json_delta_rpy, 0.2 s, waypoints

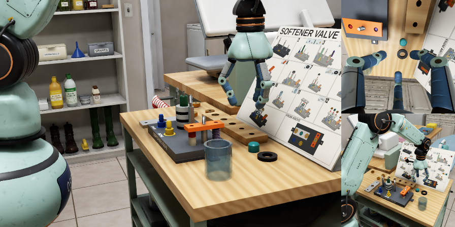R 494 -83 129, -1 1 -100, 95 -30 -1, 55, tips 0 -35 147, 31 18 147, -30 18 146. Base. Camera 174 -890 340, 16 95 -26, 98 -19 -5

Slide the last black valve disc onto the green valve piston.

{"arm": {"position": {"x": 19.6, "y": -28.6, "z": -29.7}, "rotation": {"roll": -0.6, "pitch": -0.5, "yaw": -4.2}, "thumb": {"thumb_x": 0.0, "thumb_y": 0.0, "thumb_z": 0.1}, "index": {"index_x": -0.1, "index_y": -0.1, "index_z": 0.1}, "middle": {"middle_x": -0.6, "middle_y": 0.2, "middle_z": 0.0}}, "base": {"forward": -0.2, "left": 0.0, "turn_left": 0.0}}
